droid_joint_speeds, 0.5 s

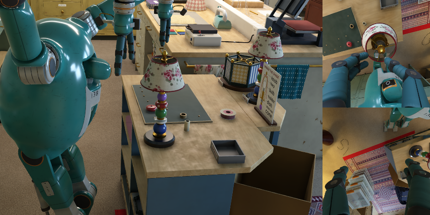R joints 15 147 13 103 -31 91 112, 308 -314 1249, 0 0 -100, 0 100 0, 126, tips 0 -75 146, 12 74 147, -12 74 147. L joints 119 61 -70 102 -59 103 -18, 381 124 1201, 0 0 -100, 0 -100 0, 36, tips 0 28 146, 12 -26 147, -12 -26 147. Torso joints 482. Base. Camera 531 -1464 1651, -8 90 -42, 99 12 6

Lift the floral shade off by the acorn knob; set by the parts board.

[0.00, 0.00, 0.00, 0.00, 0.00, 0.00, 0.00, 0.00, 0.000, 0.000, 0.000, 0.000, 0.000, 0.000, 0.000, 0.000, 0.000, 0.01, -0.10, -0.01, -0.10, -0.03, 0.00, -0.01, 0.71, 0.000, 0.000, 0.000, 0.000, 0.000, 0.000, 0.000, 0.000, 0.000, 0.000, 0.000, 0.000, 0.000]
